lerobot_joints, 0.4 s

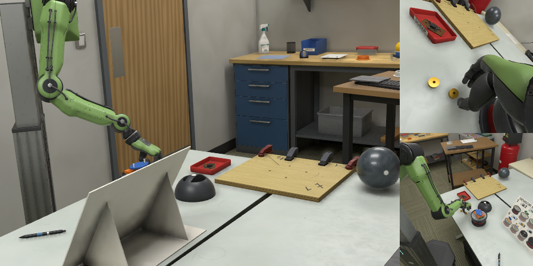R joints -17 21 80 -30 35, 347 -347 791, 0 0 -100, 92 -38 0, 34, tips 16 23 124, 23 72 125, 6 72 125, -10 40 66. Torso joints 904. Base. Camera 133 -2298 1446, 20 95 -25, 97 -22 -5
{"j1.pos": -17.3, "j2.pos": 21.3, "j3.pos": 80.4, "j4.pos": -30.4, "j5.pos": 34.8, "grip.pos": 35, "thumb_x.pos": 15.5, "thumb_y.pos": 23.3, "thumb_z.pos": 123.7, "index_x.pos": 23.4, "index_y.pos": 72.5, "index_z.pos": 124.8, "middle_x.pos": 6.3, "middle_y.pos": 71.9, "middle_z.pos": 125.0, "ring_x.pos": -10.3, "ring_y.pos": 40.0, "ring_z.pos": 65.5, "t1.pos": 903.7, "forward.pos": 0.0, "left.pos": 0.0, "turn_left.pos": 0.0}

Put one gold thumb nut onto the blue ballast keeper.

{"j1.pos": -15.6, "j2.pos": 19.3, "j3.pos": 76.9, "j4.pos": -27.6, "j5.pos": 31.3, "grip.pos": 38, "thumb_x.pos": 15.4, "thumb_y.pos": 21.0, "thumb_z.pos": 124.0, "index_x.pos": 23.4, "index_y.pos": 72.1, "index_z.pos": 125.3, "middle_x.pos": 6.3, "middle_y.pos": 72.9, "middle_z.pos": 125.0, "ring_x.pos": -10.3, "ring_y.pos": 40.0, "ring_z.pos": 66.5, "t1.pos": 903.7, "forward.pos": 0.0, "left.pos": -0.1, "turn_left.pos": 0.0}
